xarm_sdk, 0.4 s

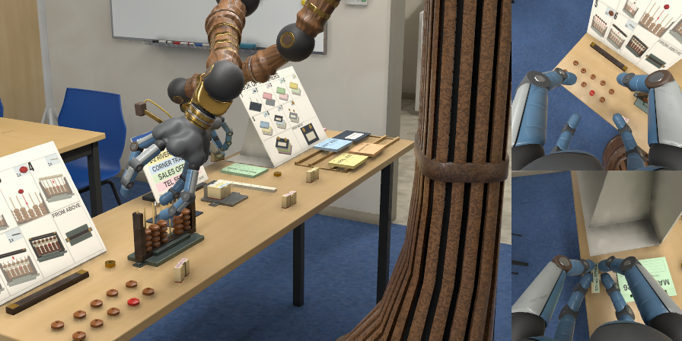R 591 -501 57, -33 -51 -79, -29 85 -43, 21, tips 0 -19 177, 17 0 177, 2 22 178, -22 -1 178. L 585 513 241, 56 13 -82, 72 -56 41, 106, tips 0 63 179, 63 0 179, 0 -63 179, -63 0 179. Base. Camera 189 2066 772, 10 -95 -29, -99 -11 -1
right.set_servo_cartesian([591.1, -500.7, 57.3, -151.3, -25.7, -174.8])
right.set_gripper_position(92)
right.move_thumb(0.0, -19.0, 177.4)
right.move_index(17.2, 0.0, 176.7)
right.move_middle(1.5, 21.7, 177.8)
right.move_ring(-21.6, -1.2, 177.7)
left.set_servo_cartesian([584.9, 513.2, 240.7, 153.2, -24.0, 63.9])
left.set_gripper_position(461)
left.move_thumb(0.0, 62.9, 178.9)
left.move_index(62.9, 0.0, 178.9)
left.move_middle(0.1, -62.7, 179.1)
left.move_ring(-63.0, -0.3, 178.8)
base.move(0.0, 0.0, 0.0)

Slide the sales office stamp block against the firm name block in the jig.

right.set_servo_cartesian([592.5, -486.6, 83.1, -151.2, -25.8, -174.8])
right.set_gripper_position(77)
right.move_thumb(0.0, -18.6, 176.6)
right.move_index(17.5, 0.0, 176.2)
right.move_middle(0.3, 18.7, 176.4)
right.move_ring(-18.7, -0.3, 176.4)
left.set_servo_cartesian([584.9, 513.4, 240.5, 153.2, -24.0, 63.9])
left.move_thumb(0.0, 62.9, 179.1)
left.move_index(62.8, 0.0, 179.1)
left.move_middle(0.2, -63.3, 179.1)
left.move_ring(-62.9, -0.2, 178.8)
